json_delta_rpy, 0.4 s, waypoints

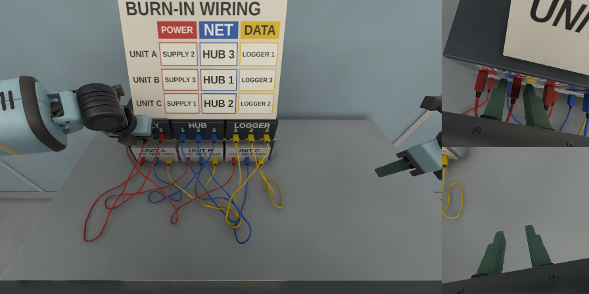R 410 -384 199, 29 10 -95, 34 -94 1, 30. L 565 233 148, 49 0 -87, 0 -100 0, 25. Base. Head 0 48. Camera 165 0 546, 67 0 -74, 0 -100 0

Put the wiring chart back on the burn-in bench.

{"left": {"position": {"x": -29.5, "y": 9.7, "z": 32.0}, "rotation": {"roll": 0.0, "pitch": 1.0, "yaw": -1.9}, "grip": 0.55}}
